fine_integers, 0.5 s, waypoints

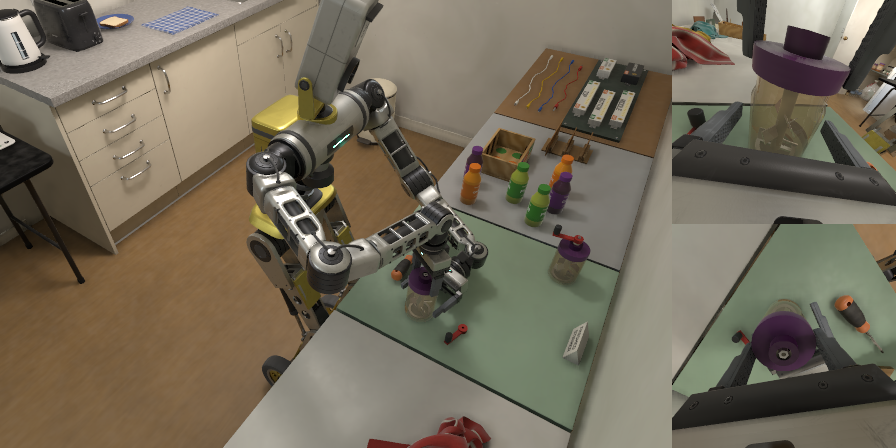R 427 -85 131, 0 0 -100, -83 55 0, 80. L 424 -85 54, -32 -93 -17, -94 33 0, 110. Base. Camera 701 -888 1079, -41 61 -68, 83 56 0
42695,-8470,13143,14849,-27669,45,7992,42439,-8522,5403,10618,-14943,8916,11000,0,0,0

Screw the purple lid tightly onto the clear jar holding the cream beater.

42682,-8446,11902,14859,-27680,45,6995,42170,-9238,5388,10626,-14947,8921,11000,-27,-4,2
